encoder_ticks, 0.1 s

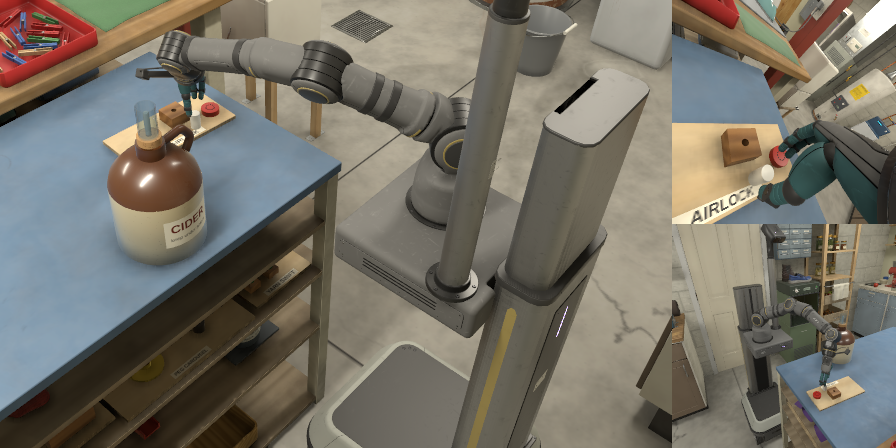R joints -41 60 -40 59 -2 60 80, 622 109 71, 0 1 -100, 53 -85 -1, 48, tips 13 9 105, 18 69 106, 4 70 105. Torso joints 552. Base. Camera -471 1034 1099, 43 -57 -70, -77 -64 5
1583,2734,1596,2716,2020,2727,2959,48,13,9,105,18,69,106,4,70,105,552,0,0,2048

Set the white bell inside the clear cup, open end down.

1584,2735,1596,2719,2020,2722,2959,49,13,9,104,18,70,106,4,70,105,552,0,0,2048
